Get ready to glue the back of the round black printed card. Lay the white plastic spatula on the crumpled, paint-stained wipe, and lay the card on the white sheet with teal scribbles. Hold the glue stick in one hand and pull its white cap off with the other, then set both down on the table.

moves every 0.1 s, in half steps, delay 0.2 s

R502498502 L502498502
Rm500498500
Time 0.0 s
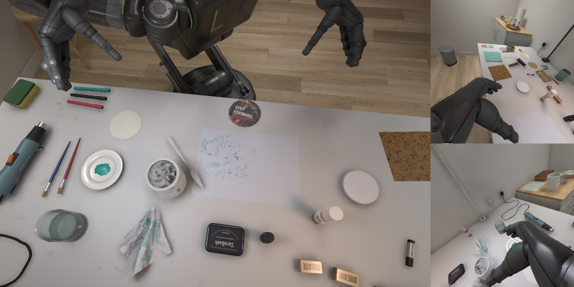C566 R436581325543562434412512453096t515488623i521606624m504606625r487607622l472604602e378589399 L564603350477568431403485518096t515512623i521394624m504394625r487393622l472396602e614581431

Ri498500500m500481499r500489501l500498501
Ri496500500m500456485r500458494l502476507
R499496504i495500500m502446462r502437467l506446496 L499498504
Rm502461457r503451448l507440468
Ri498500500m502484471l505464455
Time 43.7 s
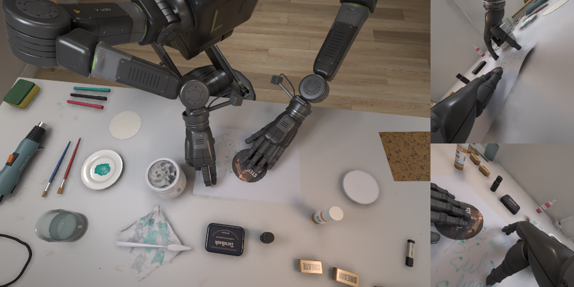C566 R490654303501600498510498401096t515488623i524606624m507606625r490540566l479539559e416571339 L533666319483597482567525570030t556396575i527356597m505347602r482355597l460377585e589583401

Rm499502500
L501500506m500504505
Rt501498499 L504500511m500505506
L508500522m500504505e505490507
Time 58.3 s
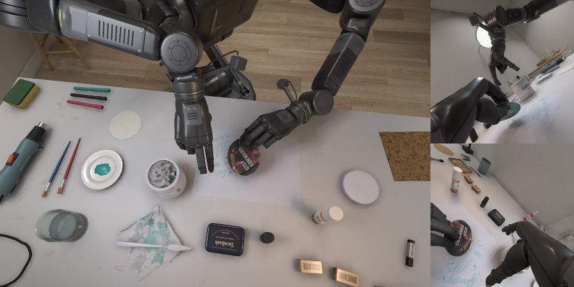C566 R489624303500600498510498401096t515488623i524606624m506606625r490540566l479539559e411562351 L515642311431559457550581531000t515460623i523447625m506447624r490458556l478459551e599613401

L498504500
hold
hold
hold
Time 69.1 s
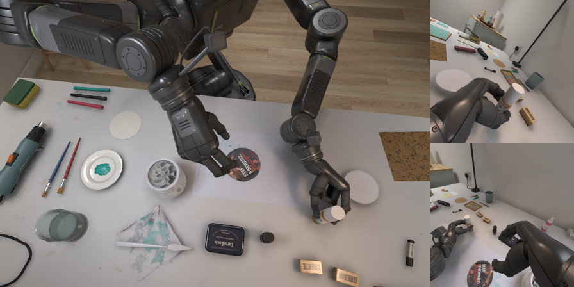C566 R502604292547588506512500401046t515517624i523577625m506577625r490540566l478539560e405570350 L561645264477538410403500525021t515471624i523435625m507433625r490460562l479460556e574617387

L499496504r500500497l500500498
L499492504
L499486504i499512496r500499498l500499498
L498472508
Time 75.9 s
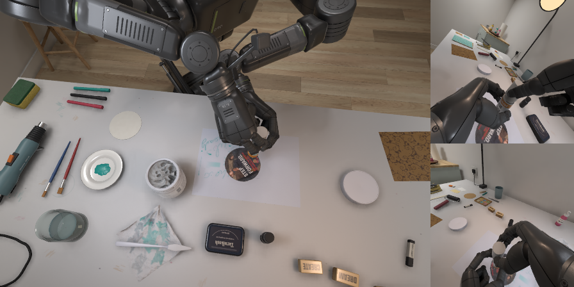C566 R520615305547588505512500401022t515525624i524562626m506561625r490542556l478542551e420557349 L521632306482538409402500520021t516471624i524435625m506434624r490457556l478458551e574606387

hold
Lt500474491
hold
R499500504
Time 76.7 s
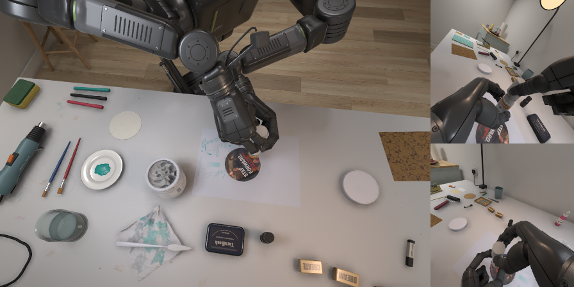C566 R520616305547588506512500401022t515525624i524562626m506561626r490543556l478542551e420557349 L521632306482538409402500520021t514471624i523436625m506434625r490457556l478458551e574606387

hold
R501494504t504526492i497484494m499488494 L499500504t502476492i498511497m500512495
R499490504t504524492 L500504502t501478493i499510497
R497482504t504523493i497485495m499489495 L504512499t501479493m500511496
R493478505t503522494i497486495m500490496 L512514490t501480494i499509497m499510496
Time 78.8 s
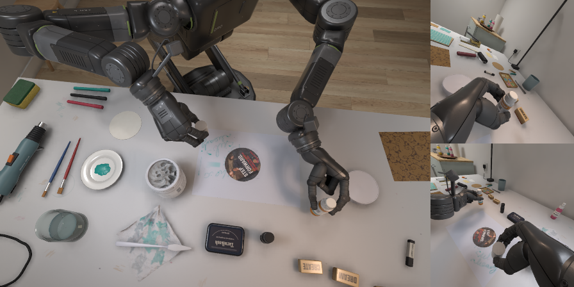C566 R484628315544588516534500406023t515523625i524561626m507560625r490543556l478542551e384589368 L559638268477537410403500525022t515472624i523436625m506434625r490457556l478458551e577612388

R454554515500482502500 L506518499
R462558515500488502500t503521495i498488496 L502514502
R468556514 L501512504
R478548510 L499506504
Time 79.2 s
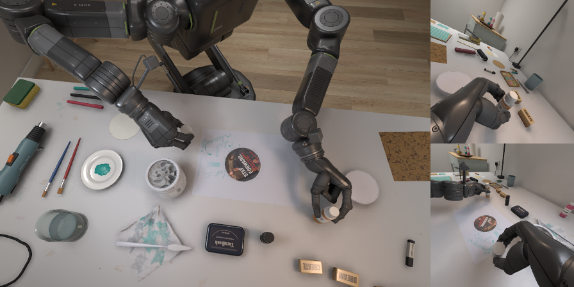C566 R474638318542588523548500412023t515523625i524561626m507560625r490543556l478542551e380590378 L561643265477537410403500525022t515472624i524436625m506434625r490457556l478458551e575616387

R484538507 L500502502
R493528505
R497520504
R499516504
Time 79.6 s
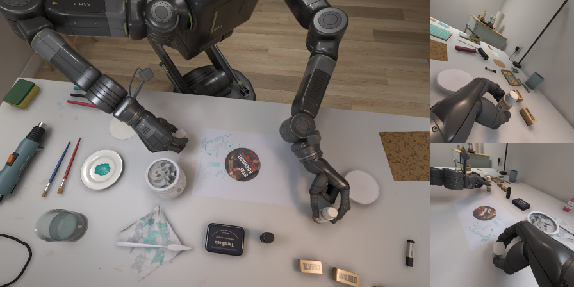C566 R468649320541588524550500413023t515523625i525561626m507560625r490543556l478542551e379591381 L561645265477537410403500525022t515472624i524436625m506434625r490457556l478458551e574617387

R502512502 L501498504
R502508502
hold
R500504502
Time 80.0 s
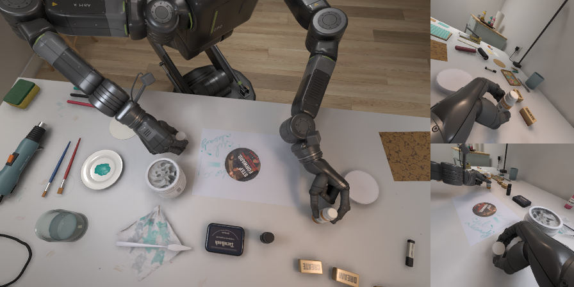C566 R468652320541588523550500413023t516523625i525562626m507560625r490543556l478542551e379591380 L561645265477537410403500525022t515472624i524436625m507434625r490457556l478458551e574617387

hold
hold
R500498502i497487495m499493497
hold
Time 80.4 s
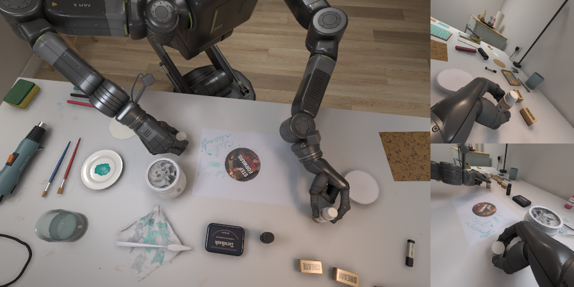C566 R468652320541588523550500413023t517523625i525562626m507560625r490543556l478542551e379591380 L561645265477537410403500525022t515472624i524436625m507434625r490457556l478458551e574617387

hold
hold
R502498502
hold
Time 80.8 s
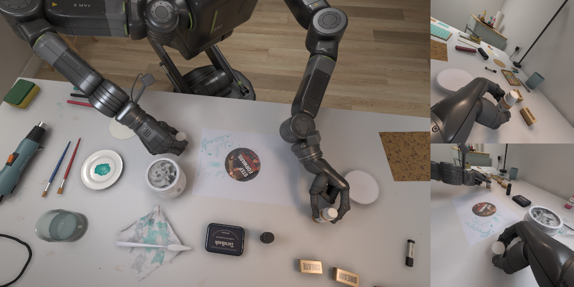C566 R468652320541588524550500413023t517523625i524562626m506560625r490543556l478542551e379591380 L561645265477537410403500525022t515472624i524436625m507434625r490457556l478458551e574617387

Rt500521494m500494498
hold
hold
R500498502t500512498i499493498m500496499 Lt501490498i499504499m500505499
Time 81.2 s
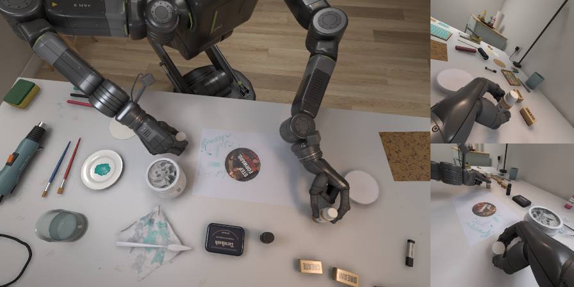C566 R468652320541588524550500413023t517523625i524562626m506560625r490543556l478542551e379591380 L561645265477537410403500525022t515472624i524436625m507434625r490457556l478458551e574617387

Rt500501500i500499500m500499500 Lt500499500i500501500m500501500
Rt500499500i500501500m500501500 Lt500501500i500499500m500499500
Rt500499500i500501500m500502500 Lt500501500i500499500m500498500
Rt500498500i500502500m500503500 Lt500501500i500498500m500498500
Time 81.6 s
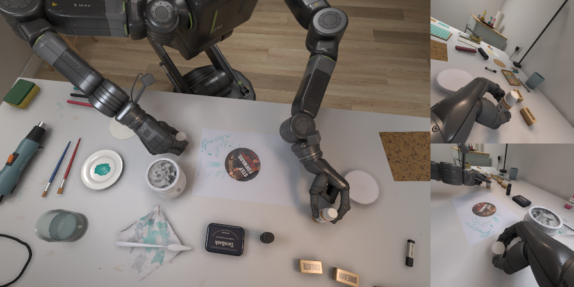C566 R468652320541588524550500413026t517521625i525564626m506561625r490543556l478542551e379591380 L561645265477538410403500525026t516474625i524434626m507432625r490457556l478458551e574617387

Rt500498500i500502500m500503500 Lt500502500i500497500m500498500
Rt500494500i499510500m500511500r500499502l500499501 Lt500508500i500492500m500493500r500501502l500501502
Rt499493500i499512500m500513500r500498506l501498505 Lt500508500i500491500m500493500r500502506l500501503
Rt499497499i499509499r500499504l500498504 Lr500501504l501503504
Rt499501499r500498506l501498504 Lr500503504l501501505
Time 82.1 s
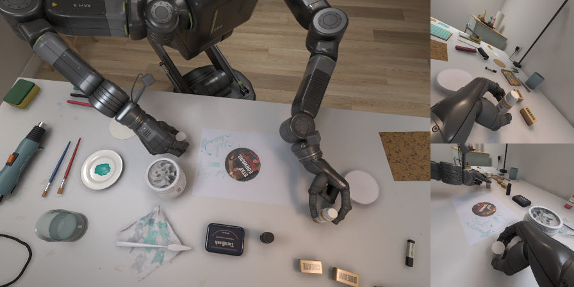C566 R468652320541588524550500413041t516516625i524573626m506572625r490542558l478541552e379591380 L561645265477537410403500525039t516480625i524427626m507426625r490458559l478459553e574617387

Rl501498503 Lr500502504
Ll500500503
Rt499496500i500505500m500505500r500500502l500500502 L501498504t500504500i500496500m499496500
R501496504t500492500i500508500m500508500r500500502 L502496511t500509500i500491500m499490500r500499502l500500501
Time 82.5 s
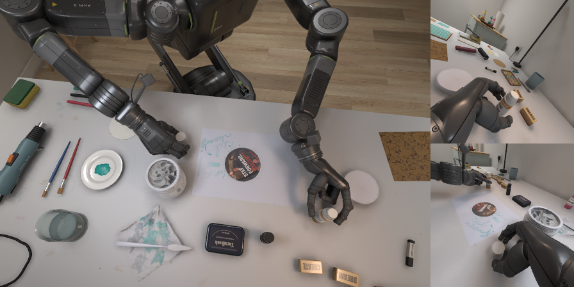C566 R468652320541588524550500413045t515517624i523577625m506576625r490540564l479538557e379591380 L561645265477537410403500525044t515483625i524424626m507424625r490461564l479461558e574617387

R503488505 L504494519t500514500i500486500m500486500
R503474505l500501501 L508490530t500516500i500484500m500484500l501500501
R502462502 L510488539t500517499i500483500m500483500
R498452502 L513484546t500515498i500486498m500485500e548502522
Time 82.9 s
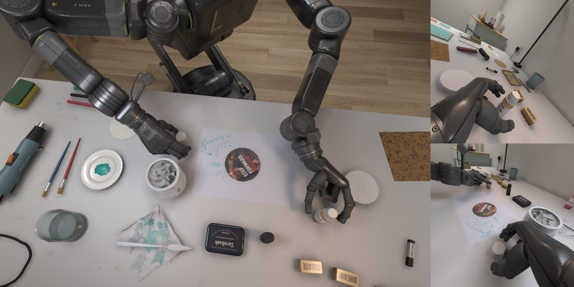C566 R468650320541588523550500413060t515509624i523584625m506584625r490540566l478539559e379591381 L562645268477537410403500525073t515497625i524409626m506409625r490460566l479461559e578616389

R496442501t500496500i500504500m500504500 L512474548t500510498m500490500e550502525
R492432500t500491500i500509500m500510500 L512458548e548492524
R486422499t500486500i500514500m500514500 L511438545
R480414496t500484500i500512501m500516500 L511424543
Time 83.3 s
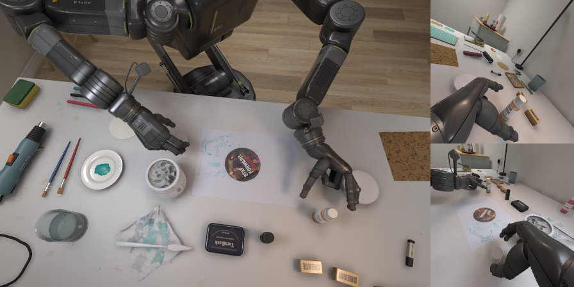C566 R468642320541588523550500413065t515507624i524587625m506586625r490540566l478539559e379591383 L564642275477538410403500525096t515511623i524398626m506394626r490460566l479461560e586616392

R478410495t500488499i500509500m500513500 L510416541
R480416496i500506499 L511418537
R484430499 L508430530
R488448499 L507448524
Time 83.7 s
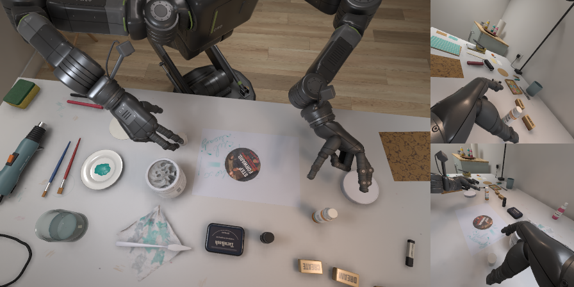C566 R464626319541588523550500413096t515489623i524603625m506605626r490540566l478539559e378591385 L566628283477537410403500525096t515512623i524399626m506394625r490460566l479461560e594609397

R494468501 L503470515
L502486509
R500494502
hold
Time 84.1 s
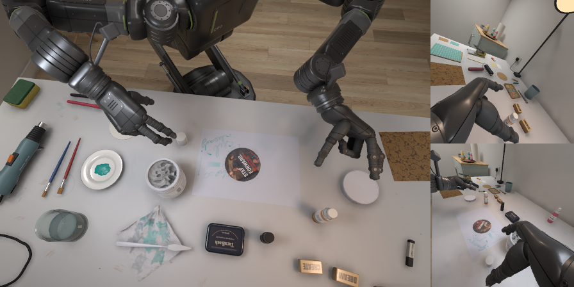C566 R462617318541588523550500413096t515488623i524605625m506607626r490540566l478539559e378591385 L567619287477537410403500525096t515512623i524399626m506394625r490460566l479461560e597604400

L500496502
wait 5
R502496500
hold
hold
R499498504
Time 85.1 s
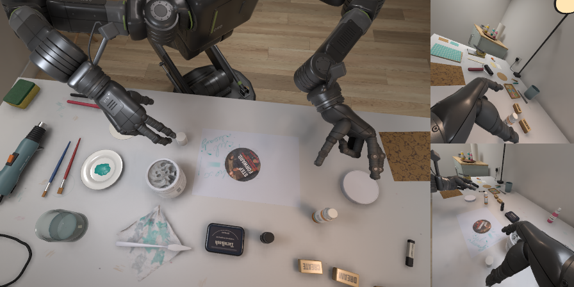C566 R462617318541588524550500413096t515488623i524605625m506607626r490540566l478539559e378591384 L567619287477537410403500525096t515512623i524399626m506394625r490460566l479461560e597603401

hold
hold
hold
hold
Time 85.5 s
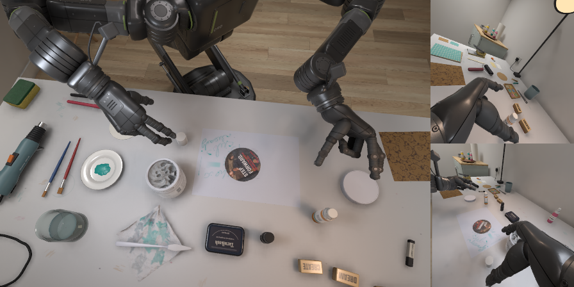C566 R462617318541588524550500413096t515488623i524605625m506607626r490540566l478539559e378591385 L567619287477537410403500525096t515512623i524399626m506394625r490460566l479461560e597603401

hold
hold
hold
hold
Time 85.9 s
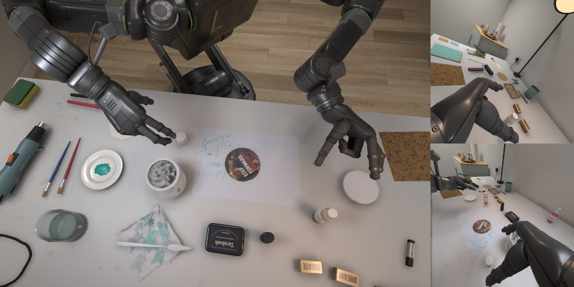C566 R462617318541588524550500413096t515488623i524605625m506607626r490540566l478539559e378591385 L567619287477537410403500525096t515512623i524399626m506394625r490460566l479461560e597603401

hold
hold
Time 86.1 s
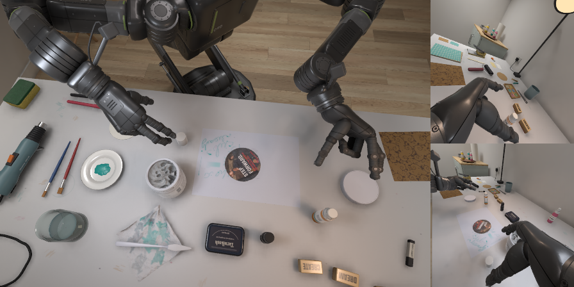C566 R462617318541588524550500413096t515488623i524605625m506607626r490540566l478539559e378591385 L567619287477537410403500525096t515512623i524399626m506394625r490460566l479461560e597603401

hold
hold
hold
hold
hold
hold
hold
hold
hold
hold
hold
hold
hold
hold
hold
hold
hold
hold
hold
hold
hold
hold
hold
hold
hold
hold
hold
hold
hold
hold
hold
hold
hold
hold
hold
hold
hold
hold
hold
hold
hold
hold
hold
hold
hold
hold
hold
hold
hold
hold
hold
hold
hold
hold
hold
hold
hold
hold
hold
hold
hold
hold
Li500497499
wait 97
done
